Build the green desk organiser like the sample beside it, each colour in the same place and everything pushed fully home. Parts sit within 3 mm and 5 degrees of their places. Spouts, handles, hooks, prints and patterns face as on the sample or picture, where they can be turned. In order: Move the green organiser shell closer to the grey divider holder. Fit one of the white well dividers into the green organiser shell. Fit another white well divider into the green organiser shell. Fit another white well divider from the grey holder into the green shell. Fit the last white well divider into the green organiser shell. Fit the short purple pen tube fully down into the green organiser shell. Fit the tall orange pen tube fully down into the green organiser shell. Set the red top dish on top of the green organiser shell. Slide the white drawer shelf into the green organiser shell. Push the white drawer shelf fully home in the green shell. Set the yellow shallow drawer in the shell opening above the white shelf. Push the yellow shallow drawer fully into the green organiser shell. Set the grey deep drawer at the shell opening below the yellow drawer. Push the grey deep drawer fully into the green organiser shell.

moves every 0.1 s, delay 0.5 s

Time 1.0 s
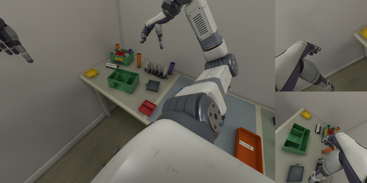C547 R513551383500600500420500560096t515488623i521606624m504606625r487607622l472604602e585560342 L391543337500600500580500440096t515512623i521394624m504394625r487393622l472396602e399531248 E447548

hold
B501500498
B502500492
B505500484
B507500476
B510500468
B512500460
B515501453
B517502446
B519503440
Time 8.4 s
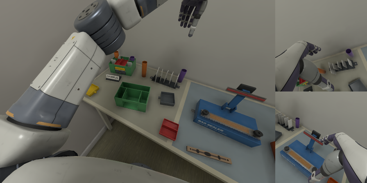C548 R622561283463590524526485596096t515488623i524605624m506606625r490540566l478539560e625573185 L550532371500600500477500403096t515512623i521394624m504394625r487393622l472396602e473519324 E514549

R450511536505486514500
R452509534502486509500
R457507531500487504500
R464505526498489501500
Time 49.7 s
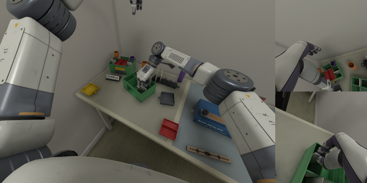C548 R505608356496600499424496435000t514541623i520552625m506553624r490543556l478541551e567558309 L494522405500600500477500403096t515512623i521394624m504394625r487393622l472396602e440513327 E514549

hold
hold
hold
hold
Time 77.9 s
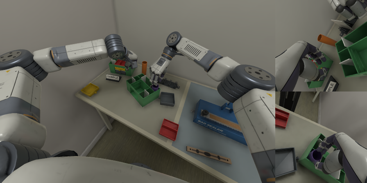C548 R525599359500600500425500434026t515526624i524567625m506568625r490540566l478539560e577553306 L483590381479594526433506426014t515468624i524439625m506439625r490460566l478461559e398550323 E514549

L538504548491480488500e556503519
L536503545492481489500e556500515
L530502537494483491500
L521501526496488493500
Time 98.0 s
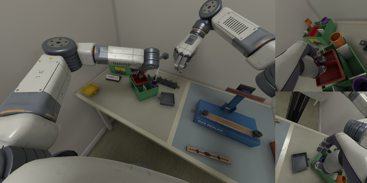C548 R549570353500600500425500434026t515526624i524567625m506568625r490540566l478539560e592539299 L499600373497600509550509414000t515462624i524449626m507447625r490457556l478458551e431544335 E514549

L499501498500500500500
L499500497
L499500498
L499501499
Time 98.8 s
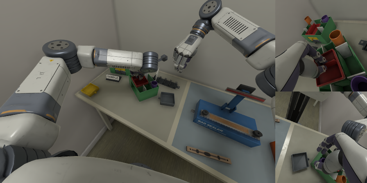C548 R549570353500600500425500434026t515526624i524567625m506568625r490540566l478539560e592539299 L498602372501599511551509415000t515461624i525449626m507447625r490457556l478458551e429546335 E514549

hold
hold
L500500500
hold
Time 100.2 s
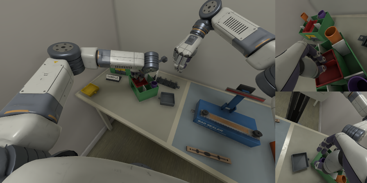C548 R549570353500600500425500434026t515526624i524567625m506568625r490540566l478539560e592539299 L499607373498600504551504414000t514461624i524450626m504448625r490457557l478458552e432548335 E514549

R500500498 L499499500t500499500i499500500m500501500
R503500494 L499491500t500502500i500498500m500498500
R508500489 L500482499t500504500i501496500m499496500e499487499
R515499480 L504473500501498499500t500509499i501487500m500490499r500501502l500501501
R521499472 L509472502502495498500t500514500i501481501m500485500r500503503l500500503
R527500466 L519483508504488496500t500510500i500486499m500488500r500502506l500501504
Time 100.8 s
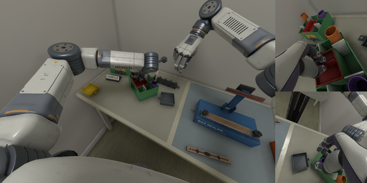C548 R549570353500600500425500434026t515526624i524567625m506568625r490540566l478539560e592539299 L499607373498600504552505414000t515461624i525450626m506447625r490457556l479458551e432549335 E514549

R530501463e538504469 L529497513507482493500i499494499m500494500r500501504l500501503
R528501465e534502468 L539507519509475490500m500499500r500500503l501502505
R524501470e527503472 L545510522511471488500i499500500r500500502l501502503
R516500479e517503481 L543510521511471489500r500500502l501501503
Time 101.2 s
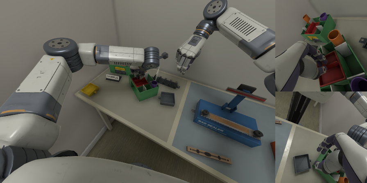C548 R553569348501600500425501434026t515526624i524567625m506568625r490540566l478539560e599539295 L499600373499600504552504415006t515465624i525445626m506443625r490458556l478458551e432544335 E514549

R510500487e510501488 L537508518510475490500r500500502l500500502
R504500494 L526506513507483493500t500499500r500500502
R501500498 L516503508504490495500r500500502l500500501
L507501504502495498500
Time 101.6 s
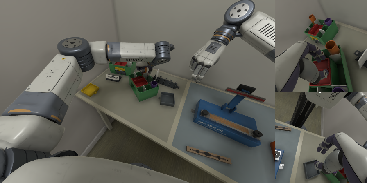C548 R564570333500600501425501434026t515526624i524567625m506568625r490540566l478539560e614542283 L510597379506599514572505431029t515475624i525432625m506432625r490460562l478460556e445546336 E514549

hold
hold
hold
hold
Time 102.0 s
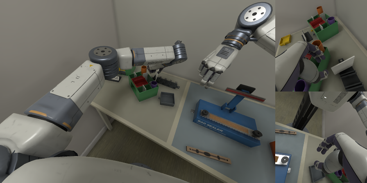C548 R569570327500600500425500434026t515526624i524567625m506568625r490540566l478539560e619542277 L526600387512595530592501461029t515475624i524431625m506432625r490460564l479461559e467551332 E514549

L500507502t500496500i500505500m500504500
L502515505
L503524508i500505500m500505500
L504526509t500497500i500505500m500505500
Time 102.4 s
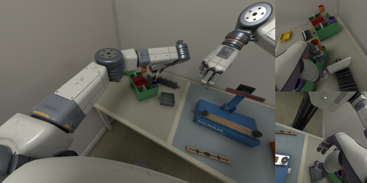C548 R569570327500600500425500434026t515526624i524567625m506568625r490540566l478539560e619542277 L528601388512594532594500465028t515474624i524431625m506432625r490460565l479461559e471552331 E514549

L504523508t500497500i500505500m500505500
L502517505t500497500i500505500m500505500
L501509503t500497500i500505500m500505500
Lt500497500i500505500m500505500
Lt500496500i500505500m500505500
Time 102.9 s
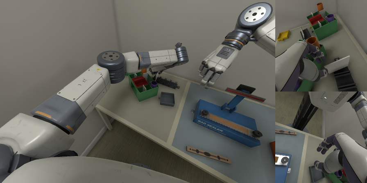C548 R569570327500600500425500434026t515526624i524567625m506568625r490540566l478539560e619542277 L528606390512594532594500465020t515471624i524436625m506436625r490460565l479461559e472555330 E514549

Li500506500m500505500
Lt499496500m500505500
Lt499496500
Lt500498499i499502499m500501499
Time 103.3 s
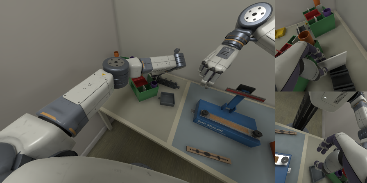C548 R569570327500600500425500434026t515526624i524567625m506568625r490540566l478539560e619542277 L529614392512594532594500465011t515468624i524442625m506442625r490460565l479461559e476559329 E514549

Lt501493497i498504498m500503498r500500499l500500499
Lt501488495i498506497m500505496r500500497l500500497
Lt502486496i498507498m499506497l501500497
Lr500500497
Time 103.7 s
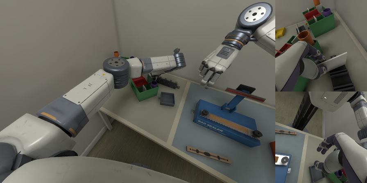C548 R569570327500600500425500434026t515526624i524567625m506568625r490540566l478539560e619542277 L530614392512594532594500465002t515464624i524448626m506448625r490460565l479461559e476559329 E514549

Lt501488496i498507497r500500497l501499498
Rt500493500i500507500m500506500 L500499500m500506497l500500498
Rt500482500i500518500m500518500 L500492500r500500497l500500498
R499500500t500471500i500529500m500529500 L500481500r499500497l500500498
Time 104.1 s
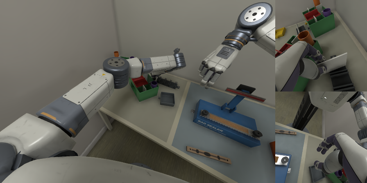C548 R569570327500600500425500434026t515526624i524567625m506568625r490540566l478539560e619542277 L530614392512594532594500465000t515463624i523449625m506448625r491460564l479461558e476559329 E514549

R495502502500503500500t500468499i500532499m500533500 L496466499499501498500e489479506
R489505505501508500500 L491455497497501496500r500499498l500499498e478472509
R479511510502514500500 L478452493491503492500e458473513
R470516514503519500500 L464458487484506487500e436482515
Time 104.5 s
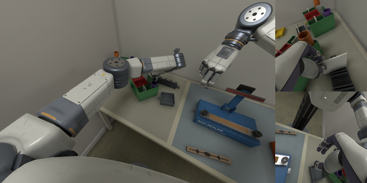C548 R569570327500600500425500434028t515525624i524568625m506568625r490540566l478539560e619542277 L530613392512594532594500465000t515462624i523449625m506448625r491460561l479460555e476559329 E514549

R460520519503526500500 L448469483478508480500t502488496i499506498r499499499l500499499e414493513
R452523522504531500500 L437482480474510476500e406505506
R448526524504534501500 L432492477472511474500
R448526525505535501500 L434497476472511474500r500498499l500499499
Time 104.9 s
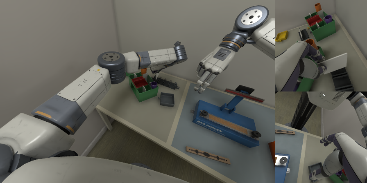C548 R567572328500600501421501438096t515491624i524604625m506603625r490540566l478539560e619543277 L528602392515594530593497464000t515462624i523449625m506448625r490460558l479460553e471553331 E514549

R447529525505536501500 L433502476470511474500
R447528525506536500500e482493518 L435506477471512474500
R449527524505535500500e476488522 L438517478472511474500
R450525523505533500500e470487525 L442529478472511475500
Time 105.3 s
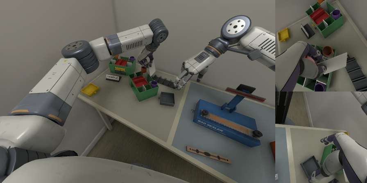C548 R551579335502600504405503469096t515488623i524605625m506606625r490540566l478539560e617545279 L510588384540591501584463460000t515462624i524449625m506448625r490459557l478459552e439548336 E514549

R457521520505527501500e467490525 L456543483477509479500
R466517516504522501500 L470554489483506484500
R478512512503516501500 L485558494489504491500
R487507508503511500500 L496552498495502496500
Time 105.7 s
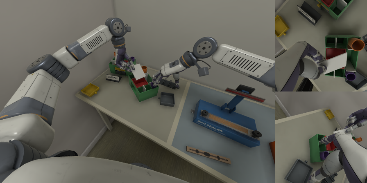C548 R530591346505599509402504520096t515488623i524605625m506607625r490540566l478539560e612545285 L484587372567563461557423472000t515462624i524449626m506448625r490457556l478458551e408559328 E514549

R494503504 L502538500498501499500
L503524500
R500500500500500500500 L502512500
hold
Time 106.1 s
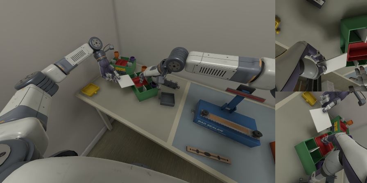C548 R512600354509599511418501557096t515488623i524605625m506607625r490540566l478539560e599541295 L465602364574524437527404496000t515462624i524449626m506448625r490457556l478458551e397572319 E514549

L500500500501500500500
hold
hold
hold
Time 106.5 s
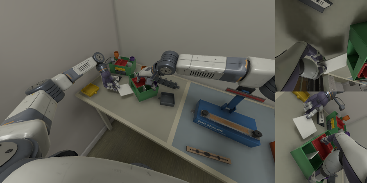C548 R508602356510599512424500565096t515488623i524605625m506607625r490540566l478539560e595541298 L464618363574517435523403500000t515462624i524449626m506448625r490457556l478458551e400579319 E514549

R501501500
hold
hold
hold
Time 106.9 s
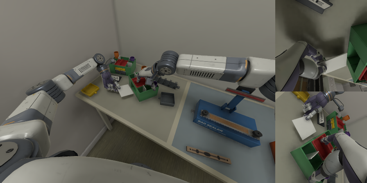C548 R508602356510599512424500565096t515488623i524605625m506607625r490540566l478539560e595541298 L464619363574518435523403499000t515462624i524449626m506448625r490457556l478458551e400579319 E514549

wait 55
R500507500 L501501501498500498500
R500514500 L502501501497499497500
R500521500 L503501501496499496500e503500502
R500523500 L502500501497499496500
R500520498 L501500501
R500515497e499505501 L500500500499500499500
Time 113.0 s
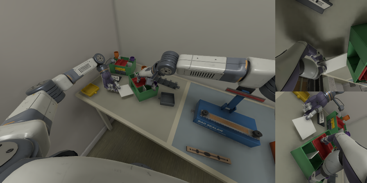C548 R508602356510599512424500565096t515488623i524605625m506607625r490540566l478539560e595541298 L464619363574518435523403500000t515462624i524449626m506448625r490457556l478458551e400579319 E514549

R500510497 L500500500
Rm501499501
Ri501501500m502499501
Ri502501500
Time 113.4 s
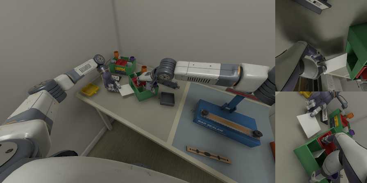C548 R508610356510599512424500565096t515488623i524605625m506607625r490540566l478539560e595545298 L465619364575510435517402504000t515462624i524449626m506448625r490457556l478458551e402579319 E514549

Rm503499502
Rm503498502
R500508499
Rm503498501 L499501502
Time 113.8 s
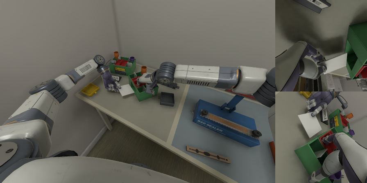C548 R508612356508599514424497565096t515488623i523605624m505607624r490540566l478539560e595547299 L465619364575510435517402505000t515462624i524449626m506448625r490457556l478458551e402580320 E514549

Rm504498501
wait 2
Rt500502501i501498501m504494501
hold
Rm504493501
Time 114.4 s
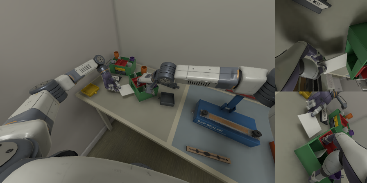C548 R508611356508599515424496565096t515488623i524605624m505607625r490540566l478539560e596547298 L465619364575510435517402505000t515462624i524449626m506448625r490457556l478458551e402580320 E514549

hold
Ri501498500m503493501
hold
Ri501498501
Rm501494502
R502510498 L502501502
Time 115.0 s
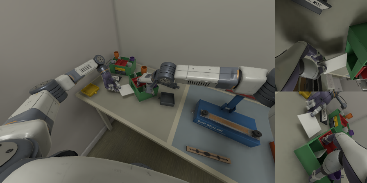C548 R508611356508599515424496565096t515490624i524604625m506606625r490540566l478539560e596547298 L465619364575510435517402505000t515462624i524449626m506448625r490457556l478458551e402580320 E514549

R502512498m500495502 L505501503
Ri501498501m500495502 L506501503
L506501504
R502512499 L505501503
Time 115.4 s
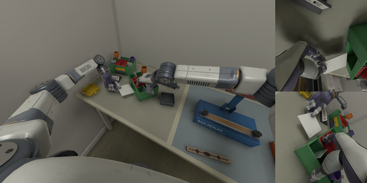C548 R508611356508599515424496565096t515490624i524604624m508604624r490540566l478539560e596547298 L465619364575510435517402505000t515462624i524449626m506448625r490457556l478458551e402580320 E514549

Ri501498501m500495502 L504501501
L502502500
L502502500
R502512499m500495503 L502502502500502500500
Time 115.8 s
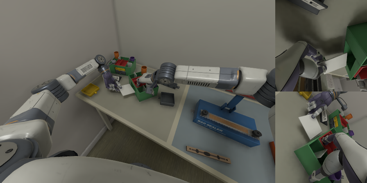C548 R508612356507599516424495565096t515490624i524604625m507604625r490540566l478539560e596548298 L467619365575510435517402505000t515462624i524449626m506448625r490457556l478458551e404580321 E514549

L503501504500503500500
Rm499495503 L505501506500504500500
Rm500495502 L506502508500504500500
L507502509500504500500
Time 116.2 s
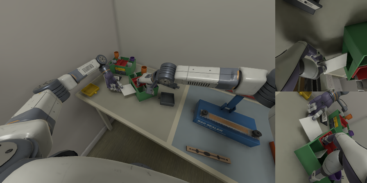C548 R508612356507598516424495564096t515490624i524604625m507604625r490540566l478539560e596548298 L469619365575510435517402505000t515462624i524449626m506448625r490457556l478458551e405580322 E514549

L509502509500503500500
Ri500498500m500496501 L509502507500503500500
hold
Ri500499500
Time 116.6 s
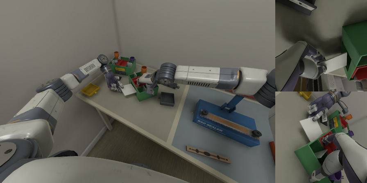C548 R508611356507598516424495564096t515490624i524603625m506603626r490540566l478539560e596548298 L470619366573510432517402504000t515462624i524449626m506448625r490457556l478458551e408580323 E514549

Rm501496502
hold
L503502503
Rm501497502 L507503505502500501500
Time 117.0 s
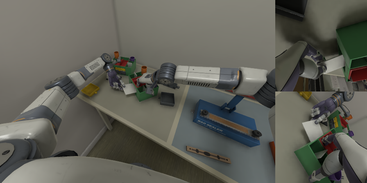C548 R508611356507598516423495564096t515490624i524603625m506603626r490540566l478539560e596548298 L472620368569510429517402503000t515462624i524449625m506449625r490457556l478458551e415579327 E514549

L511504506504501502500
L514504507505501502500
L515503508504501501500
Rm502497501 L515503508504500501500t503488496i499505498
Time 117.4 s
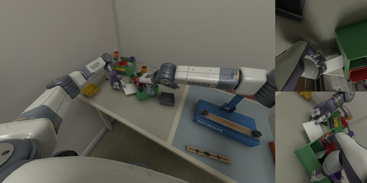C548 R508612356507598516423495564096t515490624i524603625m506603625r490540566l478539560e596548298 L473620369569510428518402503000t515462624i524449625m506448625r490457556l478458551e415579327 E514549

L514503507504500501500
L513502506503500500500
Ri500498501 L510502505502500500500
Ri500497501
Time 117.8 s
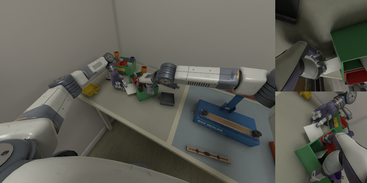C548 R508612356507598516423495564096t515490624i524603625m506603625r490540566l478539560e596548298 L476621370568515428520402498000t515462624i524449625m506448625r490457556l478458551e418579328 E514549

Ri500495501
Ri500495501 L501501502
Rm501497502
R503511500i500494502 Lt501494498i499502499m499503498
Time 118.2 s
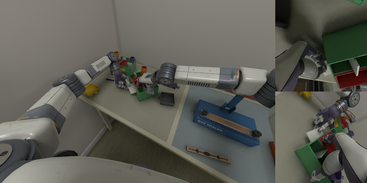C548 R508612356507598516423495564096t515490624i524604625m506604625r490540566l478539560e596548298 L481622373568519429520402493000t515462624i525449625m506448625r490457556l478458551e421578329 E514549

Ri500493502 L499501501t500501500i500501500m500501500
R504510501i499492502 L495501499t500502500i500498500m500498500
Ri499491502 L488501496t500504500i500496500m500496500
L483501494t500506500i501490499m500491499r500501502l500501501
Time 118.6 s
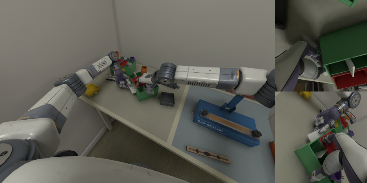C548 R508612356507598516424495564096t515490624i524603625m506603625r490540566l478539560e596548298 L482622373568520429520402492000t516462624i525449625m506448625r490457556l478458551e422578329 E514549

R503511500i499491502 L483501494t499506500i500491500m500492500r500503503l501502504
L487501495t500502500i499494500r500502506l500501503
Ri500491502 Lr500501504l501502505
Ri500490502 Ll500500503
